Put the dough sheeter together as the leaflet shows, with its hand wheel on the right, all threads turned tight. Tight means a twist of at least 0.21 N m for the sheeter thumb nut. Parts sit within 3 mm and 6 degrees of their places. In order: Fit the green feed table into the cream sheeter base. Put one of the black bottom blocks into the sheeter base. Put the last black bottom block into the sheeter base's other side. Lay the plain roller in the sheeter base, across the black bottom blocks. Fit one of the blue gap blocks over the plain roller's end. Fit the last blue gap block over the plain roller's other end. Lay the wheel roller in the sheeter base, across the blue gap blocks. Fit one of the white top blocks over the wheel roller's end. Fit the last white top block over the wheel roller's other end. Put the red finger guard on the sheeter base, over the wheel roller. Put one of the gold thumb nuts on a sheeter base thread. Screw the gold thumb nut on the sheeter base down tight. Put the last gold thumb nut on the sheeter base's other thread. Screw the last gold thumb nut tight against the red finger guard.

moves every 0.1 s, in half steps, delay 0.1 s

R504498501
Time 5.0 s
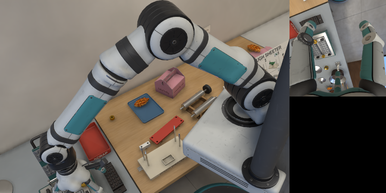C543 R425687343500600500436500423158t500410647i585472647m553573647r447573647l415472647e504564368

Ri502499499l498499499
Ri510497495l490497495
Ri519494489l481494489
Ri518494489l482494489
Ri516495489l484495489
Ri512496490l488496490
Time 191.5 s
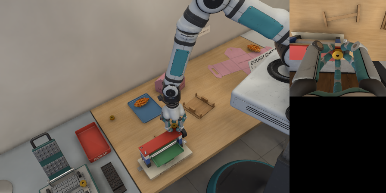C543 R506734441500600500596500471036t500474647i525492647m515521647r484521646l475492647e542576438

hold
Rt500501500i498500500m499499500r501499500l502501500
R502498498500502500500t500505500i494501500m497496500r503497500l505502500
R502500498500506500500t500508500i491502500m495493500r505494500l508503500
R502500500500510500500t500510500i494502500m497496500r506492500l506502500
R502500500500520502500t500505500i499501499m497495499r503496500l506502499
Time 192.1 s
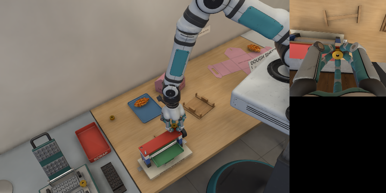C543 R506734441501600500595499468027t500479647i520493648m513517647r487518647l480494647e542576437

R504500501500534502500t500502498i495502497m497497498r502497498l505501497
R504502501500564500500t500506495i487504493m493491494r506491493l512502493
R504502501500590498500t500512493i481507490m489486490r510486490l518504490
R504500501500602500500t500513493i480507489m488485489r511484489l520504489
R504498501500604500500r511485490
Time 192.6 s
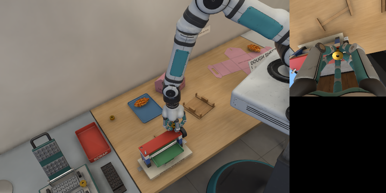C543 R506734441500600500564499423023t500481646i519493647m512516646r488516646l481495646e542576438

R504498501500604500500m489485490
R502498500500604500500
R502498498500604500500
R502498500500604500500
R502498500500602500500
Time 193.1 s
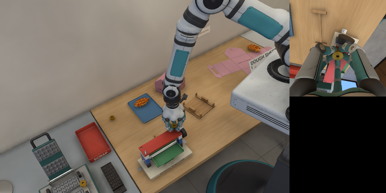C543 R506734441500600500473500404023t500481646i518493647m511515646r488516646l481495646e542576438

R502498500500602500500
R502498500500604500500
R502498500500604500500
R502498500500604500500
R502498500500604500500
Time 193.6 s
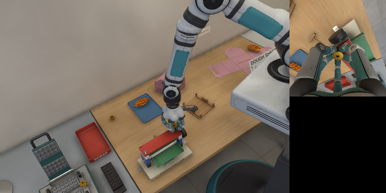C543 R506734441500600500406500466023t500481646i519493647m512515646r488516646l481495646e542576437

R502498500500604500500i482508489m488486490l519502489
R502498500500604500500
R504498501500604500500
R504498501500604500500
R504498501500604500500
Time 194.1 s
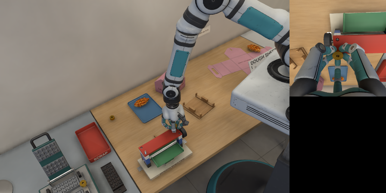C543 R506734441500600500419500558023t500481646i519493647m511516646r488516646l481495646e542576437

R504498501500604500500
R504498501500604500500
R504498501500604500500
R504498501500604500500r512486490l519502490
R504498501500604500500
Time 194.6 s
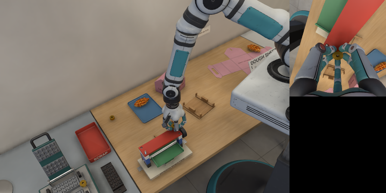C543 R506734441500600500502500600023t500481646i519493647m511516646r488516646l481495646e542576438

R504498501500602500500
R504498501500602500500
R504498501500604500500
R504498501500604500500
R504498501500604500500
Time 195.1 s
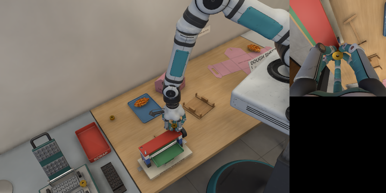C543 R505734441500600499583500556023t500481646i519493647m511515646r488516646l481494646e542576438

R504498501500594500500
R504498501500558498500
hold
R504498501500502500500
hold
